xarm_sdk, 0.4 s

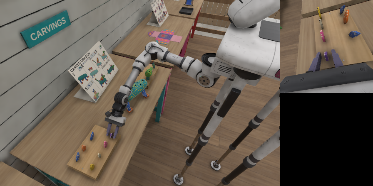R 599 457 67, -10 68 -73, 99 15 0, 34. Base. Camera 217 802 933, 34 -60 -72, -86 -51 2
arm.set_servo_cartesian([599.5, 456.7, 66.7, -179.9, -43.2, 98.6])
arm.set_gripper_position(265)
base.move(0.0, 0.0, 0.0)

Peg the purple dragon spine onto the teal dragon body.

arm.set_servo_cartesian([598.6, 456.3, 66.7, -179.9, -43.2, 98.5])
arm.set_gripper_position(3)
